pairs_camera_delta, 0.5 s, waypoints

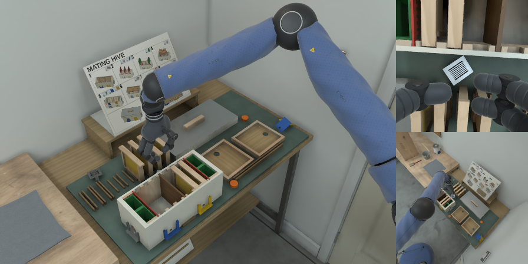R -139 84 1434, 3 75 66, -73 47 -50, 23, tips 0 -23 158, 15 22 161, -15 22 161. Base. Camera 1189, -1 -75 -66

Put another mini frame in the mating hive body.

position x=-123 y=-13 z=+60 rotation rx=+0.1 ry=-0.6 rz=+0.7 grip=-1 thumb thumb_x=+0 thumb_y=+0 thumb_z=+0 index index_x=+0 index_y=+0 index_z=+0 middle middle_x=+0 middle_y=+0 middle_z=+0 | base forward=+0 left=+0 turn_left=+0.0
